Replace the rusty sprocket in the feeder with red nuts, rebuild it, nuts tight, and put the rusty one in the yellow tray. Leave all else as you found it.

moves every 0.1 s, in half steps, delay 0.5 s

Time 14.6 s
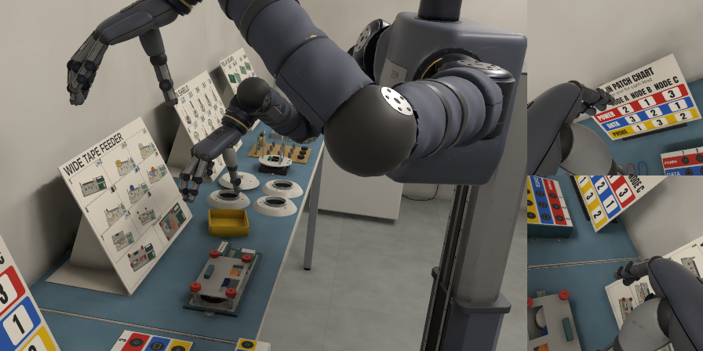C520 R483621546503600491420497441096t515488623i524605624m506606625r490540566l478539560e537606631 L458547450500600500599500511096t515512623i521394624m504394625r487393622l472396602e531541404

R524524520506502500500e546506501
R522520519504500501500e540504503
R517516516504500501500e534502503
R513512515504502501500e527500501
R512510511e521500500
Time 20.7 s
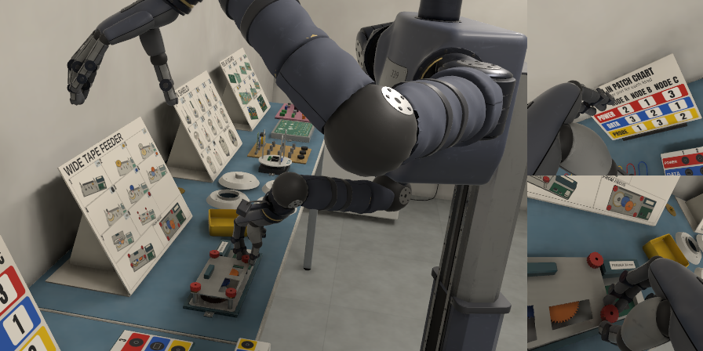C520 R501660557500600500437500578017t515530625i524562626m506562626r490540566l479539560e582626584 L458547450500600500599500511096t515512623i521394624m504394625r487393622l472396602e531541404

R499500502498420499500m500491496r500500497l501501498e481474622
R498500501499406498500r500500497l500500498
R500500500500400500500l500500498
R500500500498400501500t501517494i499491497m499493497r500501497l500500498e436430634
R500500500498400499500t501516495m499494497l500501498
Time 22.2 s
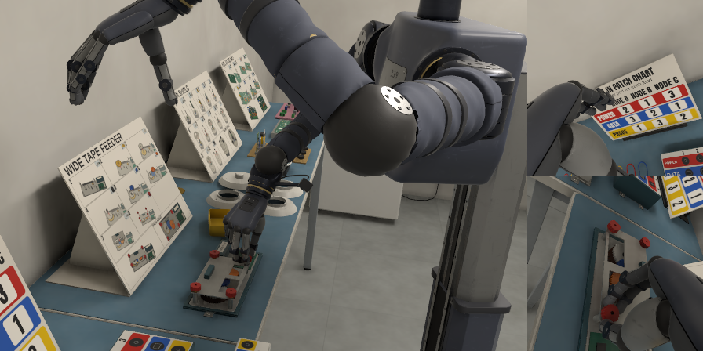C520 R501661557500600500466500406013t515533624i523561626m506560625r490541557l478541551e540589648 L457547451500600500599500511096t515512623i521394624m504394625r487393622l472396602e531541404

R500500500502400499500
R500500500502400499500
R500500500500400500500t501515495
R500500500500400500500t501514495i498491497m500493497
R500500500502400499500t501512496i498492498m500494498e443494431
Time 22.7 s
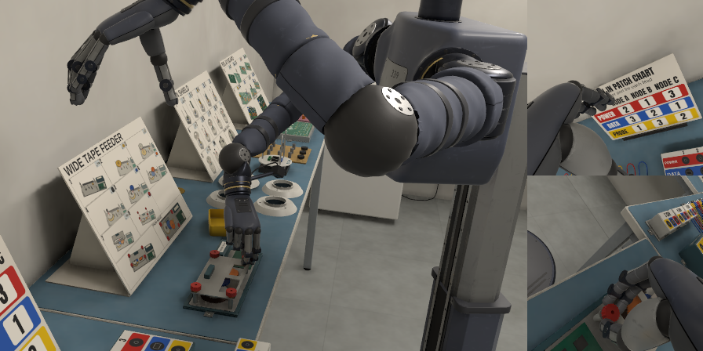C520 R501661557499600499554500416013t515533624i524561625m506560625r490543556l478542551e524588640 L457547450500600500599500511096t515512623i521394624m504394625r487393622l472396602e531541404

R500500500502400499500t501512496i499493498m500495498
R500500500500402500500
R500500500500414500500t501511497
R498500501500452500500
R498500501500486500500
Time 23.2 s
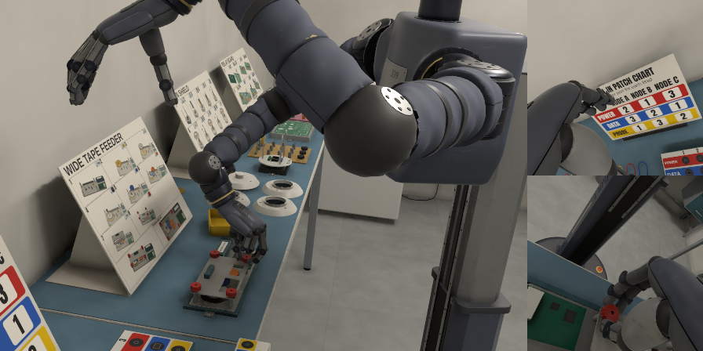C520 R501661557500600499599500486013t515532624i524561625m506560625r490543556l478542551e508590621 L458547450500600500599500511096t515512623i521394624m504394625r487393622l472396602e531541404

Ri498494498m500496498
Rt501510497
Rt501507498i499496499m500497499
R500502500501502502500t500502500i500499500m500499500
R500502500501510502500t500499500i501501500m500501500e499496504
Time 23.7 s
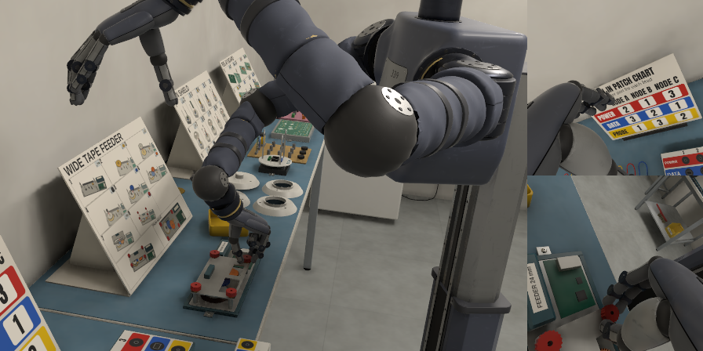C520 R501660557501600500585500553014t515532624i524561625m506560625r490543556l478542551e502589611 L458547450500600500599500511096t515512623i521394624m504394625r487393622l472396602e531541404

R501500502500526500500t500497500i501502500m500502500
R501500502499546498500t500496500i500503500m500503500
R501502502500568500500t500496500i500504500m500504500
R500500500500586500500t500498500i500504500m500504500r500499501l500499501
R501500502498598501500
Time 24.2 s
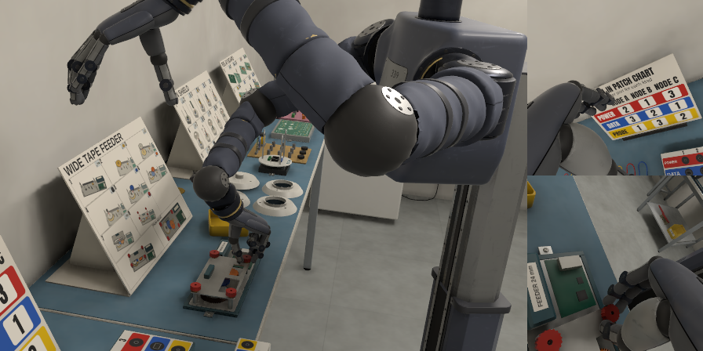C520 R501660557500600500588500548016t515530624i524562626m506562625r490543556l478542551e502588612 L458547450500600500599500511096t515512623i521394624m504394625r487393622l472396602e531541404

R501500502498604501500r500499502l500499502e552498573
R501500502500606500500t501499500r500499502l501499502
R502500501500606500500
R502500501498606501500r500500502l500500502
R500500500499604502500r500500502l500500502
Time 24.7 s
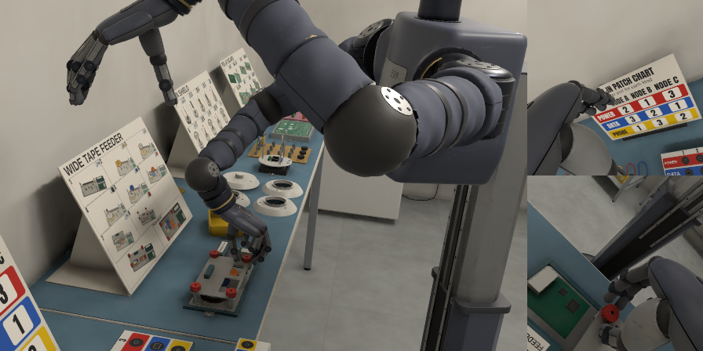C520 R501661557500600500597500474025t514527624i525567626m506566625r490542557l478541551e510590623 L457547450500600500599500511096t515512623i521394624m504394625r487393622l472396602e531541404

R496500501499596502500e557480553
R492500500499590502500m499494498
R485500500499586504500m498492497e554500528
R481500499499582504500m497490497e557514517
R476500503501582504500m496490497e562528505
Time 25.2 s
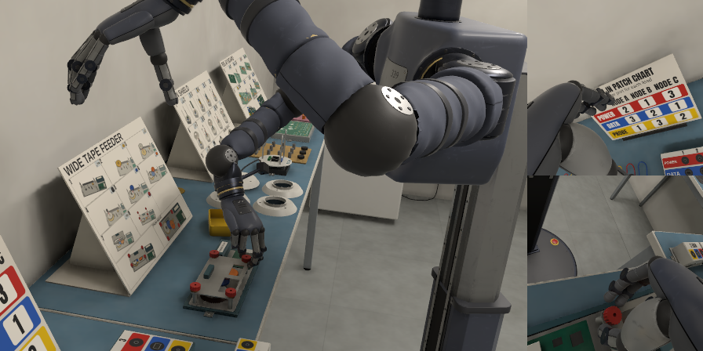C520 R502661558501600501540501408028t515526624i525567626m507572627r490542559l478540554e527588642 L458547451500600500599500511096t515512623i521394624m504394625r487393622l472396602e531541404

R473500508504586505500m495490497
R470504513504592507500m494491497
R466508518506600507500m493491498
R491506505502604499500m498497500r500499501l500500501
R501500502502608501500i499501500m500502501
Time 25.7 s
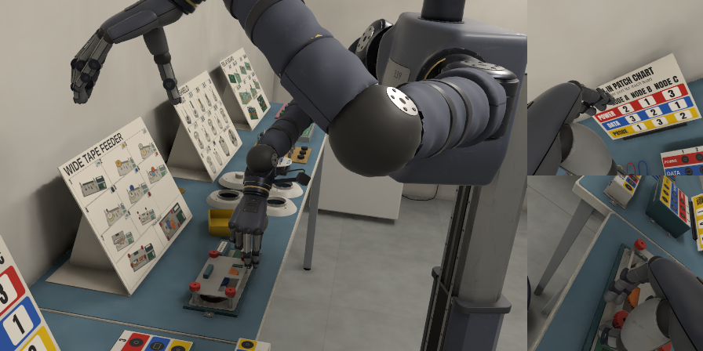C520 R505660556503600499464500407027t515526624i525567626m511570625r490542560l478540555e542589649 L459547450500600500599500511096t515512623i521394624m504394625r487393622l472396602e531541404

R506498498502610501500m501505502r500500502l500500501
R504498501502610501500m501505501r500500502e568580364
R498500507504608501500i497495499m501503501
R494502514504608499500m501500500l501499501
R498502521506610498500i495496499e513532355 L497498513
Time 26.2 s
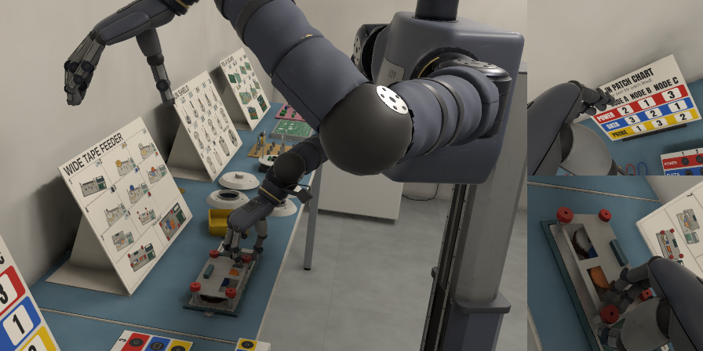C520 R501661557501600499404500472025t515526624i526570626m504562624r490541561l478540556e565610634 L457548451500600500599500511096t515512623i521394624m504394625r487393622l472396602e530541404

R505502519504582499500i496500499m501498500e500516398 L502496514
R504500501502536499500i499501500
Ri500502500 L503500495
Ri501502501 L500502494
R499500496500500500500r500500501l500500501
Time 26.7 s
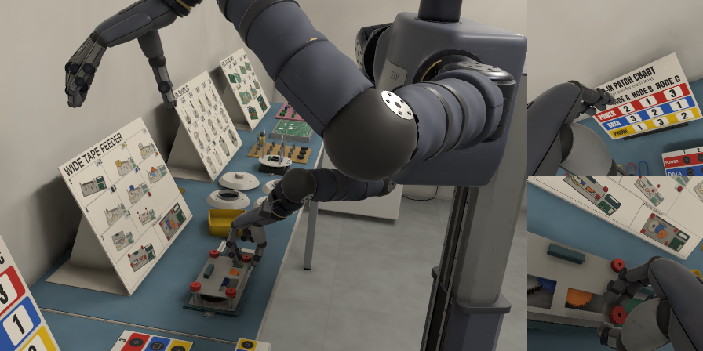C520 R501661557500600500426500567026t515526624i524565625m506568625r491541563l479539557e578626596 L457548450500600500599500511096t515512623i521394624m504394625r487393622l472396602e531541404

L501500502
Rt500504500i500495500m500495500r500499503l500500503 L501498504
Rl500500502
R500500500500496500500t500504500i500494500m500495500
R500500500500486500500t500504500m500497500
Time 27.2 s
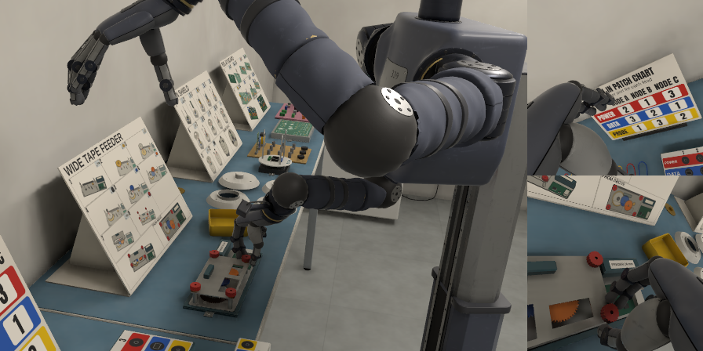C520 R501661557500600501438500578026t515526624i523567625m507567625r491541563l479539557e577627590 L458547450500600500599500511096t515512623i521394624m504394625r487393622l472396602e531541404

R500500500500470500500i500499500
R500500500500446500500t500503499i500497499m500497499
R500500500500424500500t501511496i499493497m499494497r499501498l500500498e492478604
R500502500498408499500t501515495i498490497m499492496r500500497l501500497
R500500500498396499500t500512496i499493497m500494497e462446644
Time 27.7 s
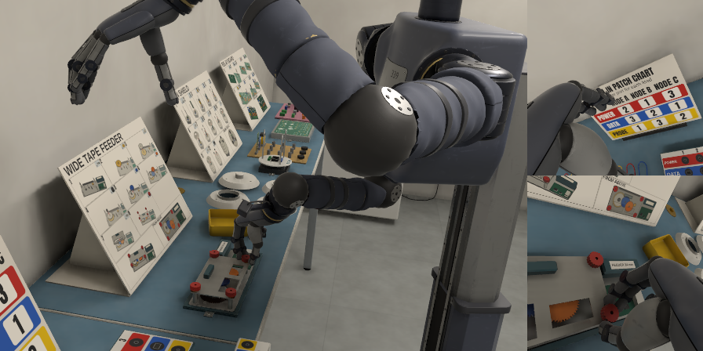C520 R501660557500600501434500575017t515530624i524563626m507562626r491540566l479539559e578627591 L458547450500600500599500511096t515512623i521394624m504394625r487393622l472396602e531541404

R500500500500392500500t500513496i499493498m500494498r500500497l501501497
R500500500500392500500t500515495i499491497m500493497r500500497
R502500499498390499500t501517494m500492497l500500498 L499500498
R502500499498392499500t501518494i498490497r500500497l500500498
R500500500498402499500l500500498
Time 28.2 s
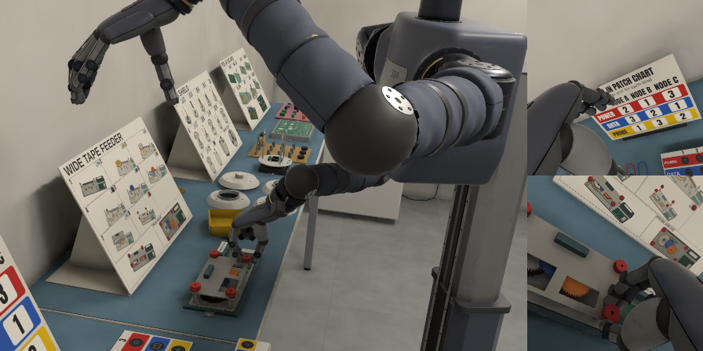C520 R501661557500600501401500510014t516532624i523561625m506560625r490540563l479539557e573619620 L458547451500600500599500511096t515512623i521394624m504394625r487393622l472396602e531541404

R500500500499410498500m499491496r500501497l500501498
R501500502499414498500l500501498
R501500502499418498500
R501500502500420500500t501516494m500492496r499501498e430468489
R500500500500414500500
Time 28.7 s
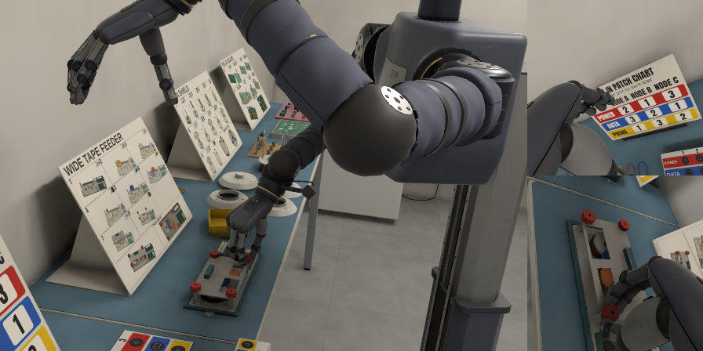C520 R501661557500600501438500421013t515532623i524561625m507560625r490540559l479540554e550595647 L457547451500600500599500511096t515512623i521394624m504394625r487393622l472396602e531541404

R500500500499406498500
R500500500499400498500
R500500500501394498500i498489496m500491496r500502499l500501499
R500500500502390499500
R500500500500388500500t500514496i499491497m500493497
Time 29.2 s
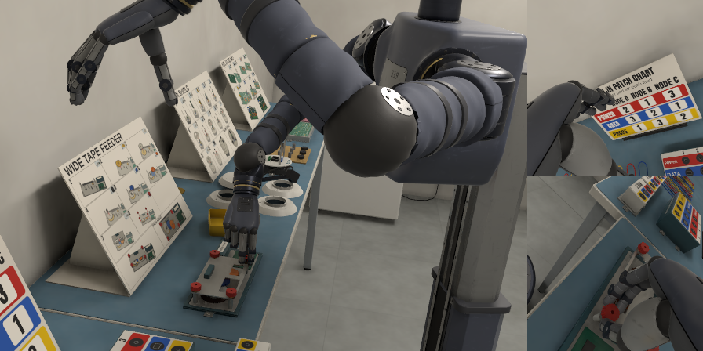C520 R501661557499600500513501401013t516533623i524562625m506560625r490541557l479541552e530585646 L458547450500600500599500511096t515512623i521394624m504394625r487393622l472396602e531541404

R500500500500390500500e434502423
R500498500502390499500e434488423
R500500500502390499500
R500500500500392500500t501511496i498494498m500495498e456488432
R500498500500422500500t501511497
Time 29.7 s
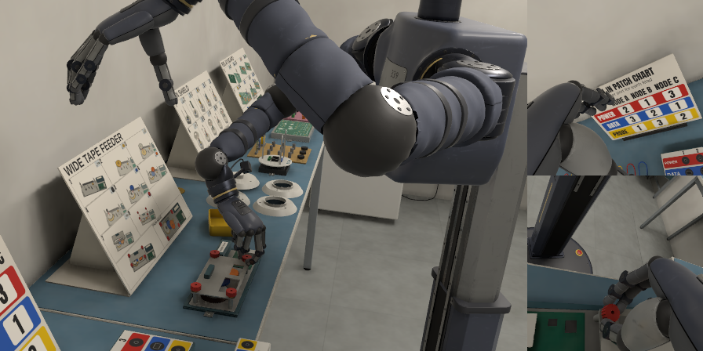C520 R501661557500600499591500458013t515533623i524561625m506560625r490543556l478542551e513589629 L457547450500600500599500511096t515512623i521394624m504394625r487393622l472396602e531541404

R498500501500466500500
R498500501500492500500i499493498
Rt501512496i499492497m500494497
Rt501514495i499491497m500493497
Rt500507498i499496499m500497499
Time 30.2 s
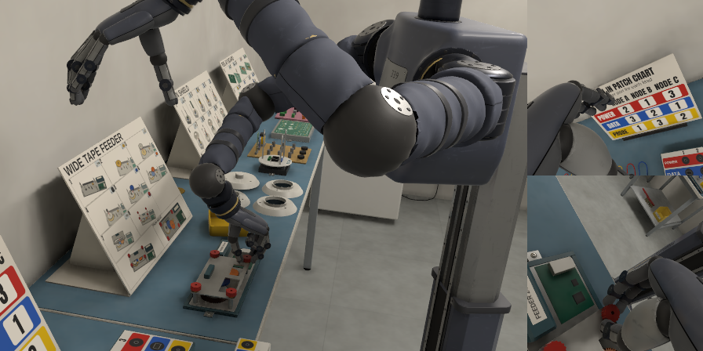C520 R501660557501600500586500552014t515532624i523561625m506560625r490543556l478542551e500586612 L458547450500600500599500511096t515512623i521394624m504394625r487393622l472396602e531541404

R500500500500504500500t500499500i500501500m500501500
R501500502500516500500t500498500i500502500m500502500
R501500502500534500500t500497500i500503500m500503500
R500500500500556500500t500497500i500504500m500503500
R500500500500576500500
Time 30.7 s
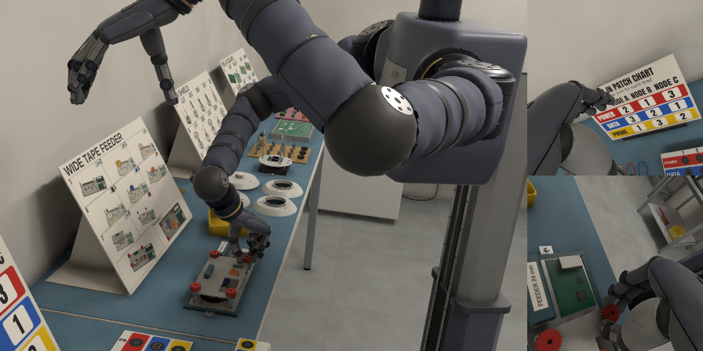C520 R501661557501600500585500553014t515532624i524561625m506560625r490543556l478542551e499586611 L458547450500600500599500511096t515512623i521394624m504394625r487393622l472396602e531541404

R502500501500592500500m500503500r500499501l500499501
R502500501498600501500i500501500r500499502e545498572
R501500502498604501500t500499500i500501500r500498506l501498505
R501498502500606500500r500499504l501499504
R502498501500606500500m500501500r500497504l500500504
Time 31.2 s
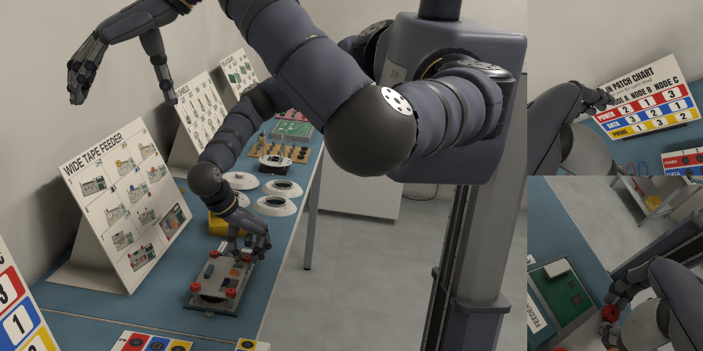C520 R501661557500600500599500514022t515528624i524566625m506564625r490543556l478542551e504587617 L457547450500600500599500511096t515512623i521394624m504394625r487393622l472396602e531541404

R502500499499606502500t500499501r500498504l500499504
R502500499499602502500
R502498499498596501500l501499503
R503500497498592501500r500501501e574512533
R503500497499586502500r500501501e591538520
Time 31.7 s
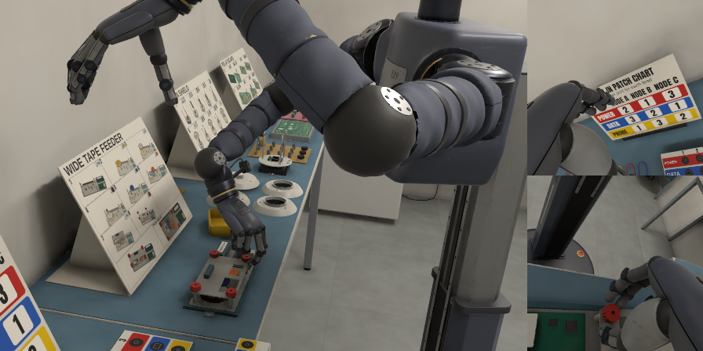C520 R501660557500600501566500425025t515527624i524567625m506567625r490541561l478540555e518586637 L457547451500600500599500511096t515512623i521394624m504394625r487393622l472396602e531541404

R504500499501582502500r500501501
R502500499501584502500r500501501e582548495
R501500498501590502500
R501500498500596500500r500500501
R499500498501602502500
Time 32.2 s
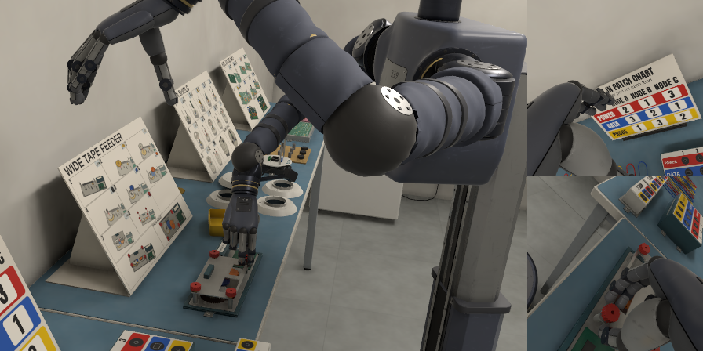C520 R501661557500600500482500402026t514526625i524567625m506567625r490540565l479539559e538588648 L457547451500600500599500511096t515512623i521394624m504394625r487393622l472396602e531541404

R499500498501606502500
R499498498502608501500
R500500500502608499500
R501500498502608499500e552560348
R501500498504606499500e521546355
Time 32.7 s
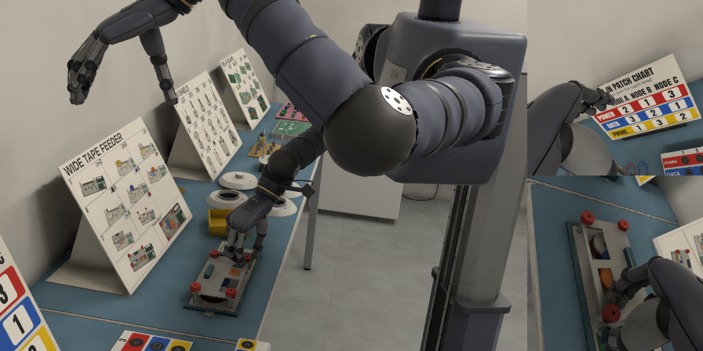C520 R501661557501600500413500450026t514526625i524567625m506567625r490540566l479539559e562606639 L458547451500600500599500511096t515512623i521394624m504394625r487393622l472396602e531541404

R499500496502606499500e499534357
R501500496502586499500
R503498495502544499500
R501498498502512499500
hold
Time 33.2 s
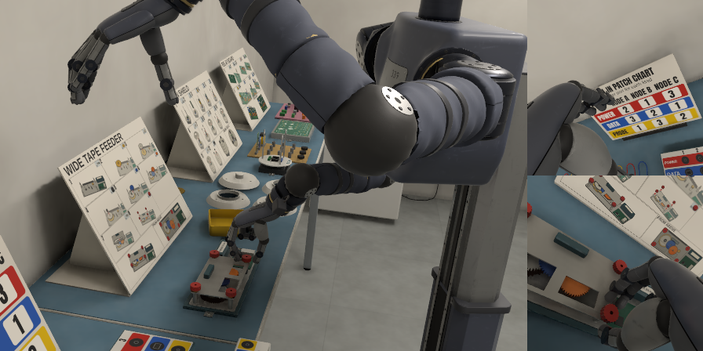C520 R501660557500600499412500548026t514526625i524567625m506567625r490540566l479539559e580624603 L458547450500600500599500511096t515512623i521394624m504394625r487393622l472396602e531541404

hold
Rt501506500i500496500m500496500
R499500498499498498500
R499500498499488498500t500506500i500495500m500496500
R500500500500474500500t500501499i500498500
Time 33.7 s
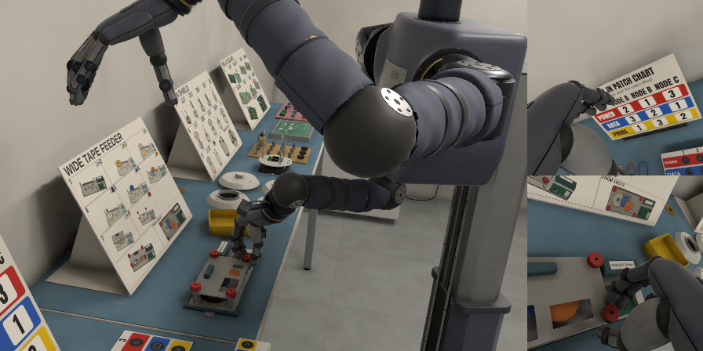C520 R501660557500600500437500578026t514526625i524567625m506567625r490540566l479539559e579627587 L458547451500600500599500511096t515512623i521394624m504394625r487393622l472396602e531541404

R501500502500450500500t500506498i500498499m500498499r500500499e502490572
R501500502500426500500t501514495i499495498m500495498r500500497l500500498
R501500502498408501500t501519494i499492498m500493497
R499500502498396501500t501520493i498492497m500493497r500500497l501500497e466452651
R499498502498390501500m500493497r500500497
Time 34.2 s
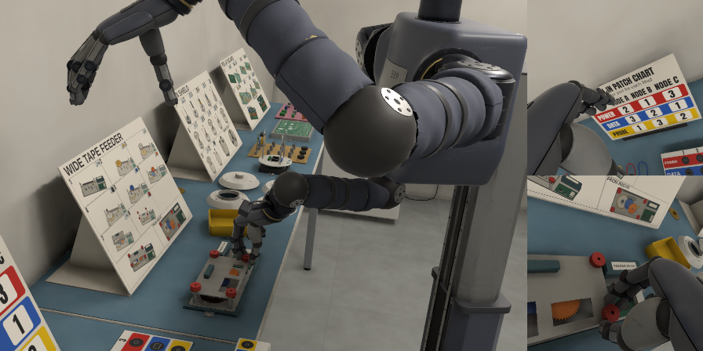C520 R501660557500600500430500571017t515531625i524563625m506563625r490540566l479539559e580626591 L458547450500600500599500511096t515512623i521394624m504394625r487393622l472396602e531541404

R499498502500390500500t501519493i498491497m500492497r500500497l501501498
R498500501500390500500r500500497l500500498
R498500501498390499500r500500497l500500498
R498498501498398499500
R498498501498408499500t500519493r500501497l500501498
